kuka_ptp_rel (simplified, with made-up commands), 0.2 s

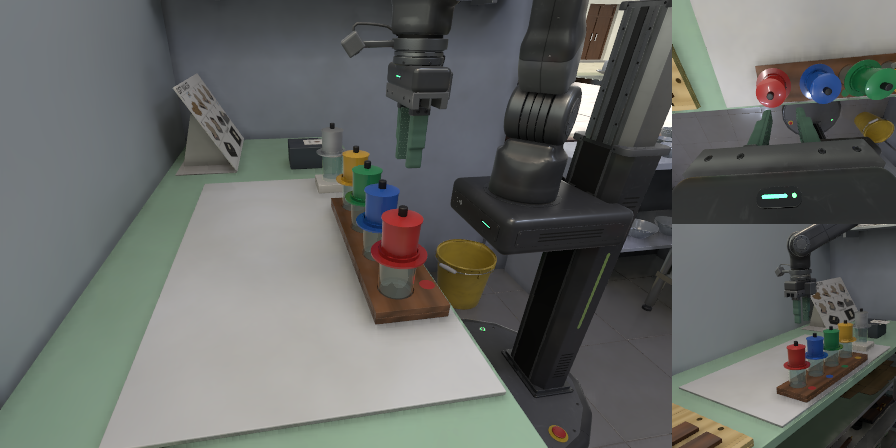R joints -39 23 93 0 64 39, 429 219 252, 0 1 -100, 1 -100 -1, 34. Torso joints 481. Base. Camera 620 716 409, -15 -87 -46, -99 16 1

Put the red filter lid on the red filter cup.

PTP_REL {A1 2.03, A2 -3.46, A3 -0.14, A4 0.34, A5 3.88, A6 -1.66}
GRIP(74.3)
